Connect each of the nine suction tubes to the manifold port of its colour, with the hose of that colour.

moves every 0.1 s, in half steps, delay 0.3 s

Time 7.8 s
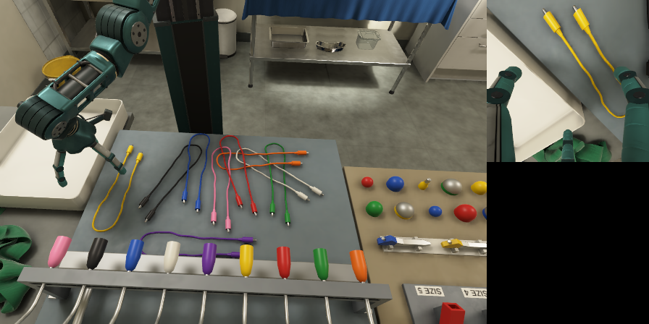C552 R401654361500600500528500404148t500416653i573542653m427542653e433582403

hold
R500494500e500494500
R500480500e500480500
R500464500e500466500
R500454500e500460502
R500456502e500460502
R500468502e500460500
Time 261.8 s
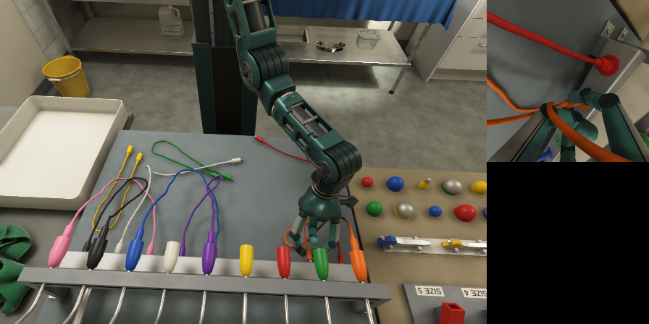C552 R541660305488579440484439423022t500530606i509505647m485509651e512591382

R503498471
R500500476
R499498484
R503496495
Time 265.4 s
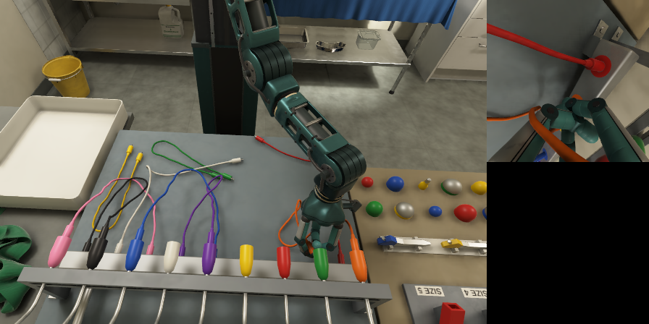C552 R543659302488578439484438423013t500529604i488493630m499501643e514589380

Rt500498494
Rt500498496
Rt500498500
hold
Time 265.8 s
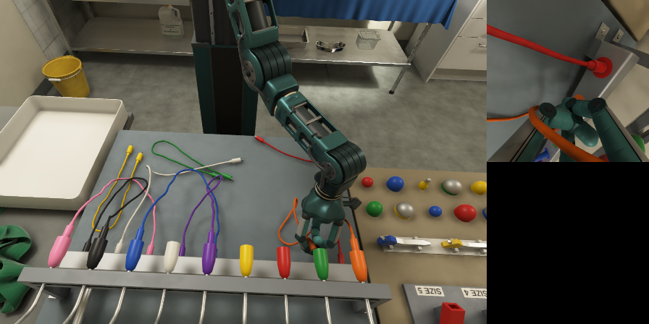C552 R543659303488578439484438423012t500528599i488493630m499500643e514589380

Rt500504515i508505511m486508507
Rt500504519i519511517m484509506
Rt500504518m485509505
Rt500501506i521512515m484509503
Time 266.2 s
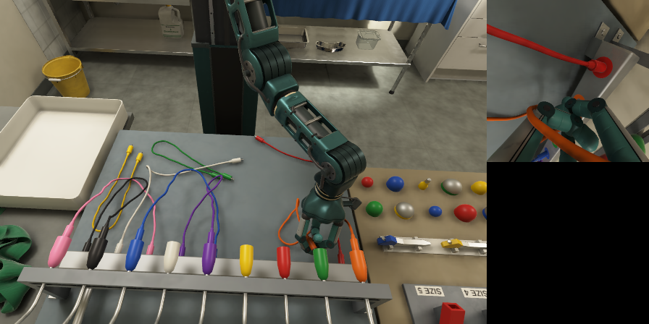C552 R543659303488578439484438423010t500526596i487493629m500500642e514589380

Rt500500496i520512510m490506502
Rt500499493i514508506m495503501
Rt500499493i509505503m501500501
Rm502499502
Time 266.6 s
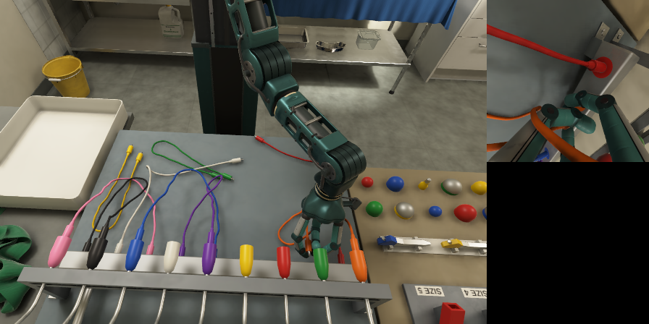C552 R543659303488578439484438423021t500530615i505503646m483510649e514589380

Ri502501501
hold
hold
hold
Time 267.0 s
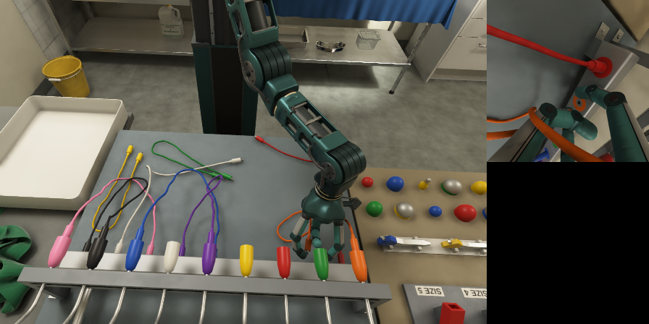C552 R543659303488578439484438423034t500530607i519511652m479512651e514589380

hold
hold
hold
hold
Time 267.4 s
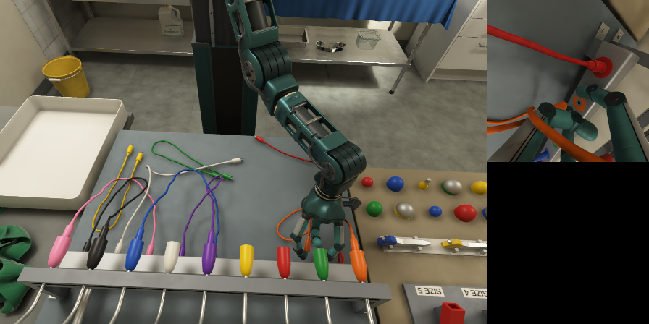C552 R543659303488578439484438423035t500529606i520512652m479512652e514589380

hold
hold
R495484515506504499500
R489468528512510498500
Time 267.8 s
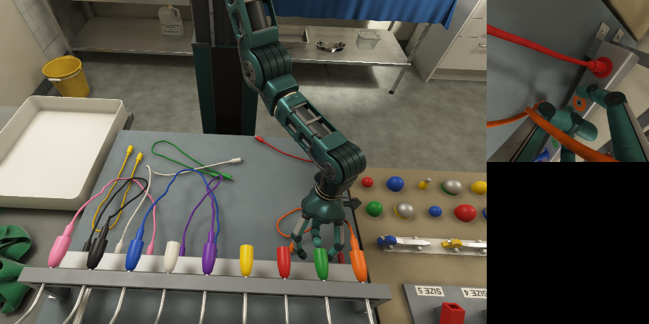C552 R543659303488578439484438423034t500529606i520512652m479512652e514589380

R482466524520516496500
R478474512525520493500
R483482505527522491500
R485494507529522491500
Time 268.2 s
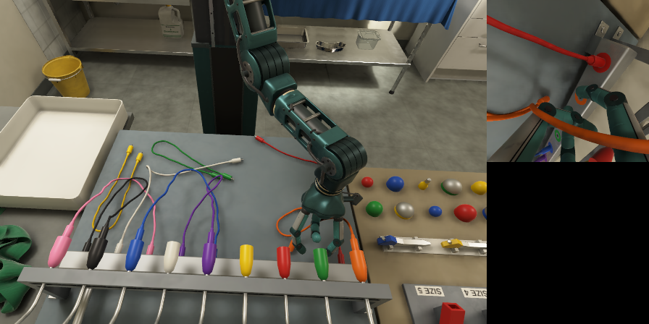C552 R542655307486581443480441421034t500529606i520512652m479512652e512591382

R488502510528522489500
R488506512526522487500
R490510512520520488500
R492514512517516491500
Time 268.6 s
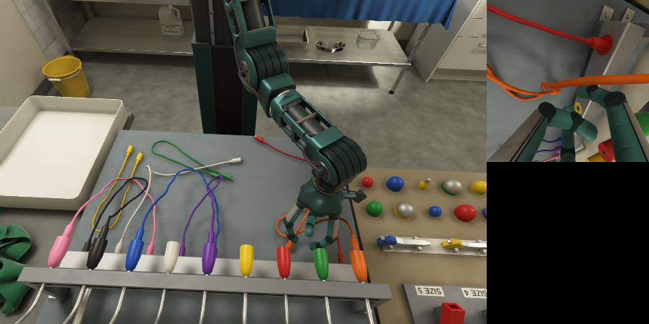C552 R538652310484591463464460416034t500529606i520512652m479512652e511587375

R495510507509508494500
hold
hold
R502500502500500500500
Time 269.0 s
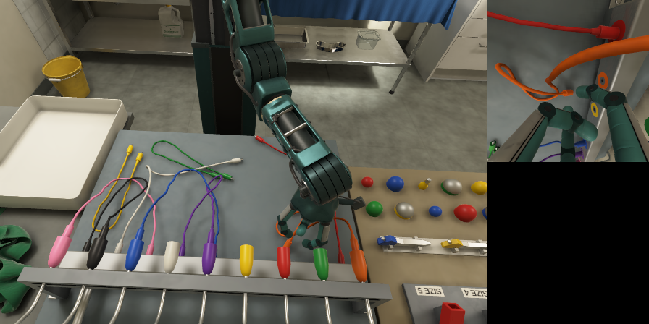C552 R536654313488597481449477417034t500529606i520512652m479512652e509583370

hold
R500500500
hold
hold
